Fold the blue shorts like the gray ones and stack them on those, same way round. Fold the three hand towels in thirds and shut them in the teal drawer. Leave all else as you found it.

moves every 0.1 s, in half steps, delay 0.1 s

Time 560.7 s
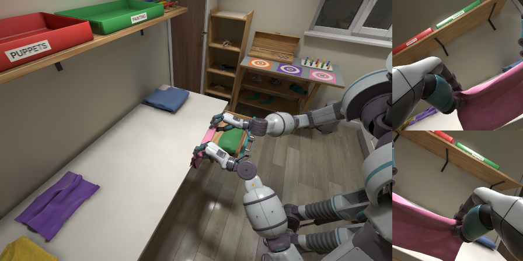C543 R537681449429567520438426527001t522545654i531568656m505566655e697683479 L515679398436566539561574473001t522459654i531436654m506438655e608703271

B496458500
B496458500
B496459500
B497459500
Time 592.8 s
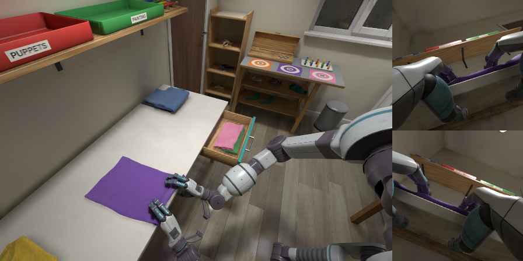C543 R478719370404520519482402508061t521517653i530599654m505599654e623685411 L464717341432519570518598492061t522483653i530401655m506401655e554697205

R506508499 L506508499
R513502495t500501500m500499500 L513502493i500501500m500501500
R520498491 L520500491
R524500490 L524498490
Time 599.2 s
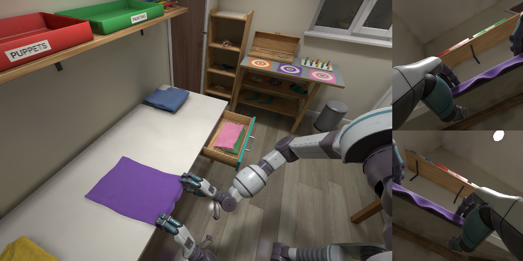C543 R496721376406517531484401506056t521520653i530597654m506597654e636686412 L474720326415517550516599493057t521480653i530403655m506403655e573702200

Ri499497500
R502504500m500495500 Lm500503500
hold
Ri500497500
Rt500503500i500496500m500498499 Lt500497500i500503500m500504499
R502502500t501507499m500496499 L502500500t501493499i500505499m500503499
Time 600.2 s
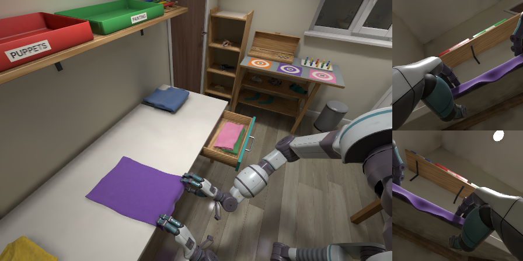C543 R497721376406517531484402506052t521524653i530596655m505597654e637686412 L475719325415517550516599493051t522477653i530406655m506404655e574702200

R505494497t500504500 L503492497t500496500i500505500
R505494497t500504500 L505492497t500496500i500505500
R504492499t500504500 L504494499t499496500i500505500
R502492500t500504500m499500500 L502494500t500496500i500505500
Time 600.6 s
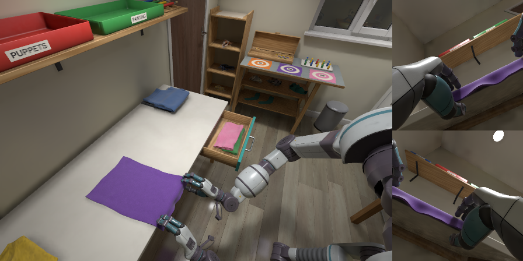C543 R499719375406517531484402506046t522529654i530596655m506597654e638685413 L476718325415517550516599493042t522471653i530413655m506405655e574702198

R502494500t499504500 L502494500t500496500i500505500
R502496500t499504500 L502494500t500496500i500505500
R502494500t500504500 L502494500t500496500i500506500
R500492500t500504500 L502494500t500496500i500506500
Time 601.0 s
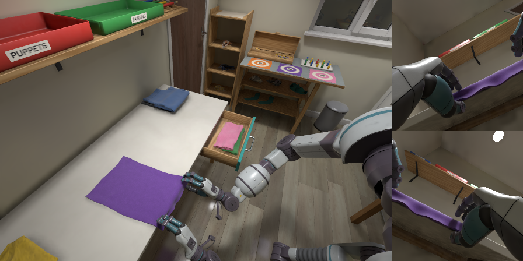C543 R499718375406517531484402506042t521534654i530596655m505597654e639685414 L476716325415517550516599493034t522467653i530419655m506405655e575702198

R500494500t500503500 L502494500t500496500i500506500
R502494500t500503500 L500494500t500496500i500505500
R502494500t500505500 L500494500t499496500i500506500
R502494500t500504500 L502494500t499496500
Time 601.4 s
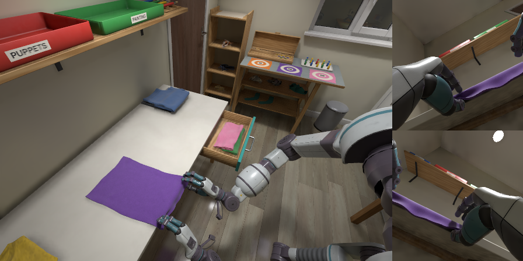C543 R499717375406517531484402507038t522538654i530596655m505597654e639685414 L476715325415517550516599493026t522462654i530426655m506405655e575702197

R500494500t500504500 L502494500t500496500i500506500
R502494500t500504500 L500494498t500495500i500506500
R500494500 L500496498t500495500i500507500
Rt500504500 L500498500t500495500i500507500
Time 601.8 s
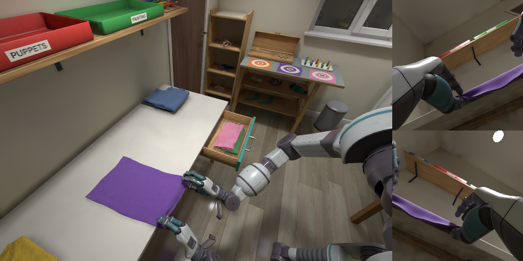C543 R499716375406517531484402507033t522543654i530596655m505597654e640684414 L476714324415517550516599493020t521458654i530431655m506405655e575702197

Rt500504500 Lt500494500i500508499
Lt500494499
Rt500504500 Lt500492499i500505499
Rt499504500 Lt501485495i499512496m500505499
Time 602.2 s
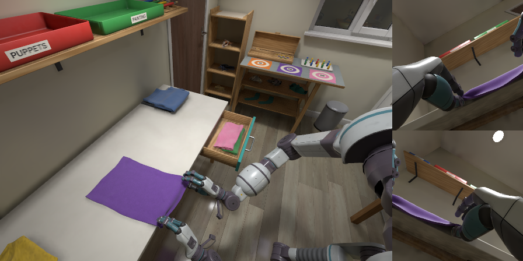C543 R499715375406517531484402506029t522547654i530596655m505597654e640684415 L477713325415517550516599493017t521457655i530435656m506405655e575702197

Rt499504500 Lt503471489i498521491m500510498
Rt500504500 Lt505460481i498531486m500514497
Rt500505500 Lm500510497
Rt501506498i500497500m500498500 L500500500t508470485i494523488m500506498
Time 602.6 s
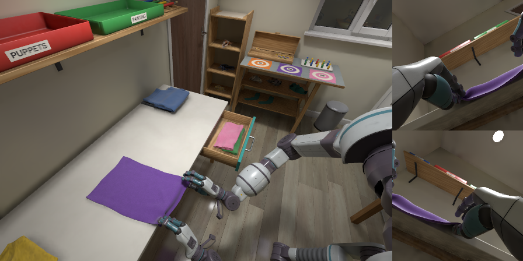C543 R499715375406517531484402506024t521552654i530596655m505597654e640684415 L476714325415517550516599493000t515441649i531442653m506416652e575702197

Rt501513495i499491499m500496499 Lt510475488i497521489
Rt500499500i500499500m500499500
Rt499498501i500499500m500497500
Ri500498500m500496500
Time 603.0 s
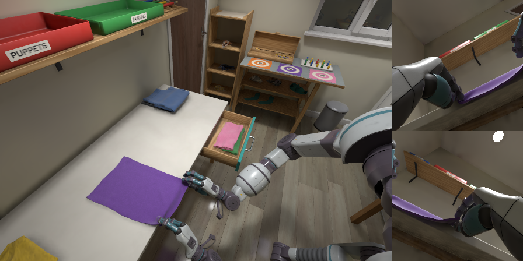C543 R499715375406517531484402506014t522558652i530592654m505594654e640684415 L476714325415517550516599493000t514437647i530448651m506414653e575702197

Rm500496500 Lm500507498
Ri500495500m500496500
Ri500496500m500496500
Rt500499500i500496500m500496500
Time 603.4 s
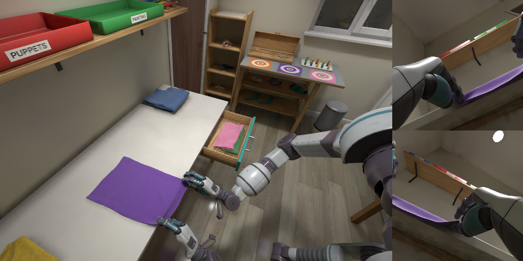C543 R499715375406517531484402507013t521555653i530588654m505590654e640684415 L476714325415517550516599493000t514437647i530448651m505414653e575702197

Rt500497500i500496500m500496500
Ri500496500m500496500
Ri500496500m500496500
Ri500496500m500496500
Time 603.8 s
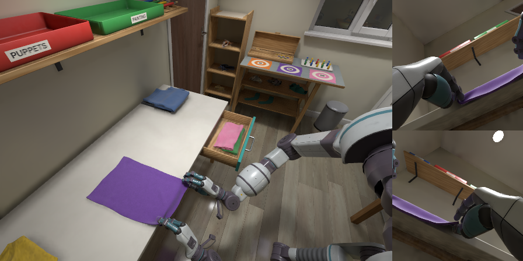C543 R499715375406517531484402507010t521553653i530583654m506585654e640684415 L477714325415517550516599493000t514437647i530448651m505414653e575702197

Rt500499500i500496500m500496500
Ri500496500m500496500
Rt500499500i500496500m500496500
Rt500499500i500496500m500496500
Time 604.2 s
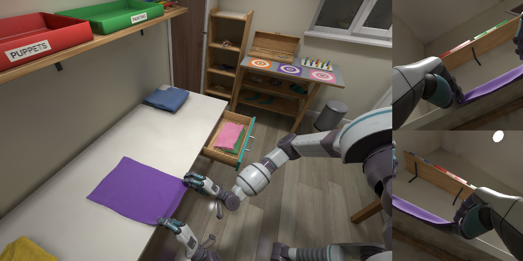C543 R499715375406517531484402506006t521552653i530578654m506580654e640684415 L477714325415517550516599493000t514437647i530448651m505414653e575702197

Rt500499500i500496500m500496500
Rt500498500i500496500m500496500
Rt500498500i500495500m500496500
Rt500498500i500495500m500496500
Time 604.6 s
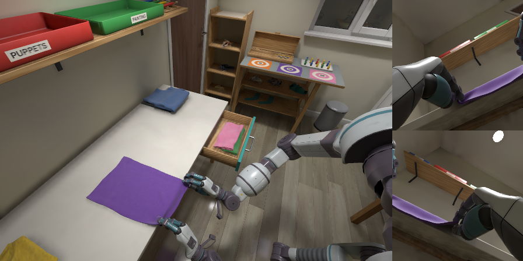C543 R499715375406517531484402507003t521550653i530573655m506574654e640684415 L477714325415517550516599493000t514437647i530448651m505414653e575702197

Rt500498500i500495500m500496500
Ri500495500m500496500
Ri500494500m500496500
Rt501500500i500494499m500496500
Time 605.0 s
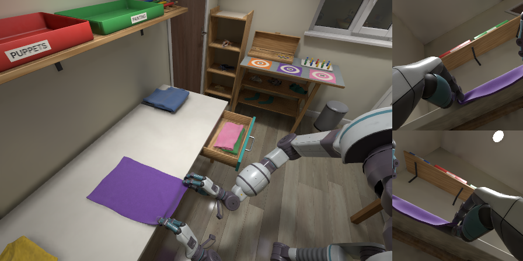C543 R499715375406517531484402507001t521547653i530568655m506569654e640684415 L477714325415517550516599493000t514437647i530448651m505414653e575702197

Ri500493499m500495500
Ri500493499m500495500
Ri500495499m500495500
R500502500t502516496i499489496m501496498
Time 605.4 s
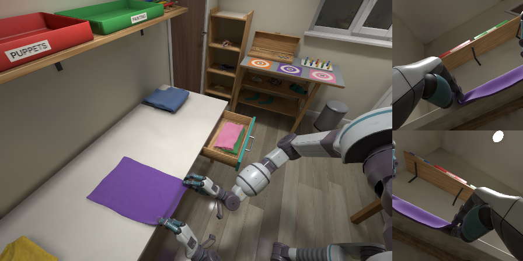C543 R499715375406517531484401506001t521544654i530564655m505565655e640684415 L477713324415517550516599493000t514437647i530448651m505414653e575702197

Rt503531489i498481492m501491495
Rt504534487m501491494 Lt511481490i498514492
Rt504523492i501488495m500497498 L500500498t510491496i499504497m501509499
R500500500498500500500t503511497i503500500m500505502 L500500498500500498500t508510503i501488503m500511501
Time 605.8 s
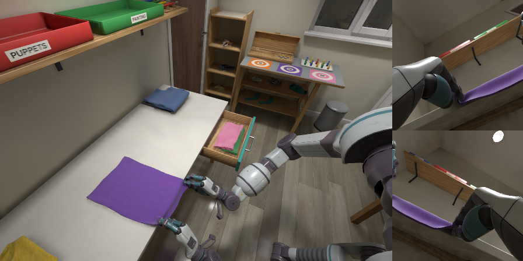C543 R499715375406517531484402506000t520546654i530563655m506558651e640684415 L476714325415517550516599493000t514437647i530448651m505414653e575702197

Rt502498500i498508500m500512504 L501500498t506521506i501479504m500511502
R500502500t502500500i498503499m500507503 L500500498t507522506i501479504m500512500
R498504500t504496500i499504498m500507501 L500502498500498500500t508528507i501470505m501507499
R498504499t502498500i499502498m500502500 L498504499t511522505i500477504m501508498
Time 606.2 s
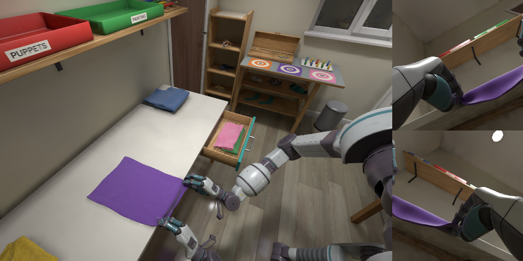C543 R499716375406517530484402507001t521547653i529569655m506569655e640684414 L476714324415518550516598493010t520457653i530427654m506426655e575702196

R497504497t502494500i500505499m500505500 L498506500t503508501i499492501m500498500
R497506497t500497500i500503500m500502500 L496504501t500499499i500502500m500496500
R496506499t499495500i501505501m500505500 L498506500t497499499i500501500m500491500
R496506499i501502501 L498506500t498499500i500501500m500495500
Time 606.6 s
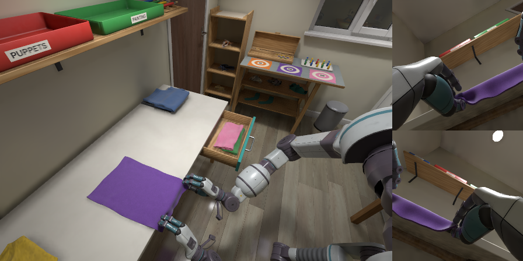C543 R499717374406517531484402507010t522543653i529574654m506573654e639685413 L476715324415518549516598493022t522464653i530420655m506423654e575702197

R495506497t499495500i500505501m500506500 L498506500t499503500i500497500m500494500
R495508495t500498500i500503500m500503500 L496506499t500502500i500498500m500498500
R492508494t500495500i500506500m500506500 L496508499t500505500i500495500m500495500
R492508494t500498500i500503500m500503500 L496508499t500501500i500499500m500499500
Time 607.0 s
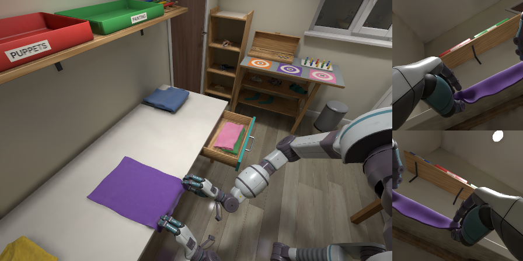C543 R498718373406517531484401507020t521538653i530580655m506579654e638686412 L475716324415518549516598493029t521467653i530417655m506418654e575702197

R491508496t500495500i500505500m500506500 L496508501t500504500i500496500m500496500
R491508498t500498500i500502500m499503500 L494508501t500502500i500499500m500499500
R492510500t500494500i500505500m499506500 L495508503t500505500i500495500m500495500
R494510500t500497500i500501500m500503500 L497508503t500501500i500499500m500498500
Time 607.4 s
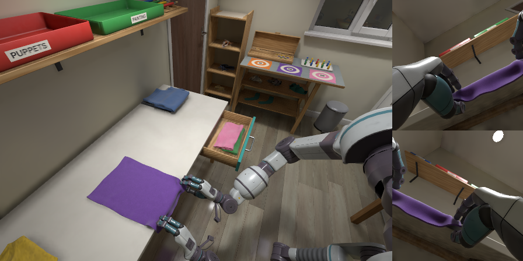C543 R497719372406517531485401507031t521534653i530587655m505585654e637687411 L475717324415517549516598493036t521470653i530414655m506414654e574702198

R494510500t500494500i500503499m500506500 L496510501t500504500i500496500m500495500
R494508500t500493500i500505499m500508500 L494508501t500507500i500493500m500492500
Rt500490500i500508499m500511499 Lt500509500i500489499m500489500
Rt500491500i500508499 Li500491499m500491500
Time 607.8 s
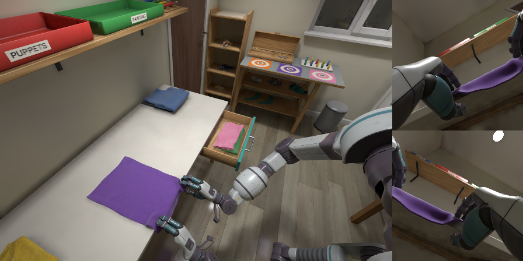C543 R496721372406517530484401507048t521526653i530595654m505595654e636687410 L474719324415518549516598493051t521477653i530406655m506404654e573702199

Rm500502500 Li500495500m500497500
Ri500501500 Li500501500m500502500
Ri500497501
Li500503500m500503500
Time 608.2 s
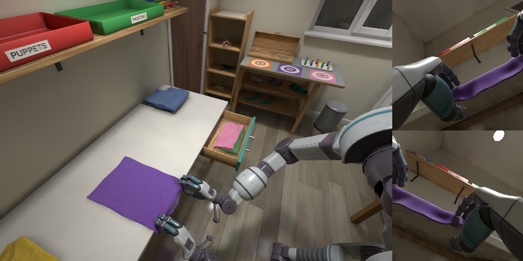C543 R496721372406517530484402507057t521520653i530599654m505597654e636687410 L474719324415518549516598493057t521480653i530402654m506402654e573702199

R500500502 L502500500
hold
hold
hold
hold
